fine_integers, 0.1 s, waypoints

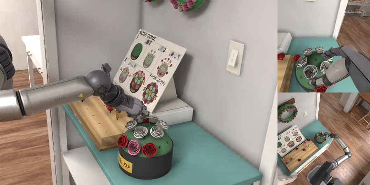R 430 -414 1052, 24 60 -77, 84 -52 -14, 62, tips 12 2 105, 20 77 106, 6 77 105, -8 34 55. Base. Camera 34 -1230 1503, 42 82 -39, 89 -45 3
42975,-41443,105213,-23007,-12027,-7176,6230,1249,173,10462,2009,7651,10552,568,7675,10539,-816,3409,5499,0,0,0

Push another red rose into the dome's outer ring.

42526,-28005,107206,-21274,-18587,-6826,6222,1243,185,10464,2006,7671,10551,564,7695,10541,-818,3408,5510,13,76,-5
